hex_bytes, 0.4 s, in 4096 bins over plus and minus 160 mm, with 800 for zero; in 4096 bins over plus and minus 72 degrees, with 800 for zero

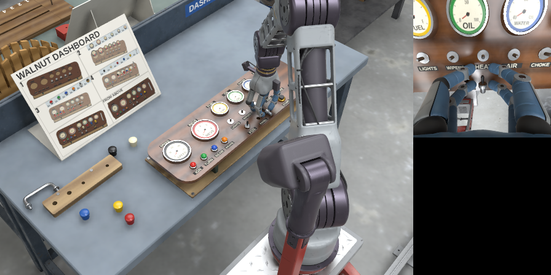R 174 1102 1123, 0 100 -1, 70 0 71, 22, tips 18 -19 147, 18 19 147, -18 19 146, -18 -19 147. Base. Camera 1184, 0 74 67, 100 0 0

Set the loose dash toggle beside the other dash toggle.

800800800800800800DDA8008288008007DB7FF8007637F08008AB7F2800800800
